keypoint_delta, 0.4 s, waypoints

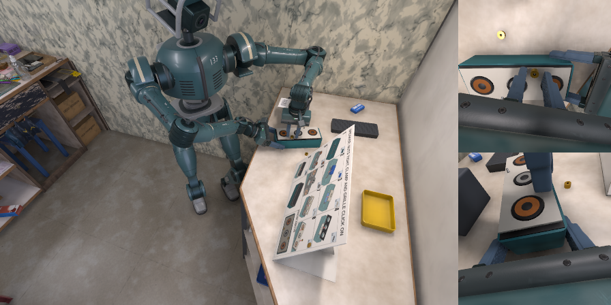R 188 813 802, 89 46 0, 0 0 -100, 80. L 231 753 774, -1 100 0, -97 -1 24, 26. Base. Camera 830, -4 74 67, 100 6 0

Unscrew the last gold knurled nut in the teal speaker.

R500502499501498491501498511 L501505499505499499493499502 B500500500
